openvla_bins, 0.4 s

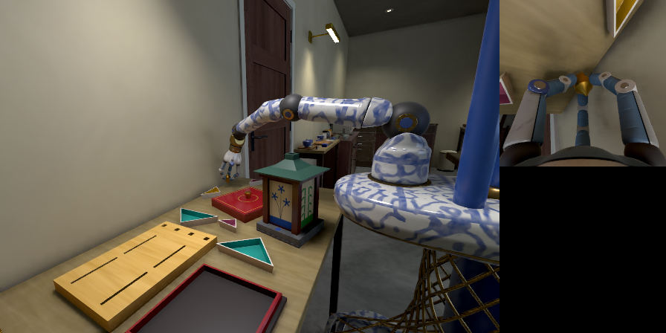R -111 54 1148, -25 88 40, -83 -41 37, 25, tips 0 -19 147, 17 10 146, -19 11 146. Base. Camera 364, -3 -97 -23

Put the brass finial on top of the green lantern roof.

150 92 75 127 90 108 17 128 130 127 125 126 126 131 126 127 128 128 128
